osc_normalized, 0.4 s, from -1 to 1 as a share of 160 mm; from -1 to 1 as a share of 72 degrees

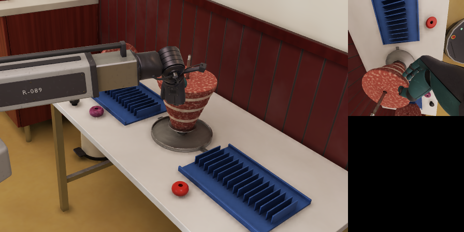R 649 -320 271, 90 35 -26, -23 -14 -96, 28, tips 15 26 122, 21 69 123, 4 70 123, -12 70 119, -27 71 108. Base. Camera -418 -869 886, 76 40 -52, 51 -86 7

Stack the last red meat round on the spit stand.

[0.168, 0.536, 0.109, -0.165, 0.074, 0.070, 0.41, 0.000, 0.000, 0.000, 0.000, 0.000, 0.000, 0.000, 0.000, 0.000, 0.000, 0.000, 0.000, 0.000, -0.006, 0.000, 0.000, 0.000, 0.000]
